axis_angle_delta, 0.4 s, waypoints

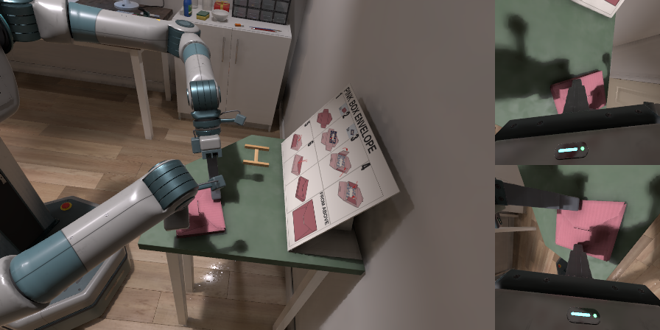R 625 21 36, -21 44 -87, 41 -77 -48, 0. L 698 92 39, 30 -38 -87, 37 -80 47, 0. Base. Camera 839 -350 611, -11 71 -70, 95 27 12

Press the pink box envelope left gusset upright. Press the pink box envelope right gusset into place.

right position: 4.0 -2.8 1.2; rotation: -0.29 -0.94 -0.19 16.9
left position: -3.9 2.3 1.1; rotation: 0.95 -0.20 0.24 15.8; gripper: 0.0
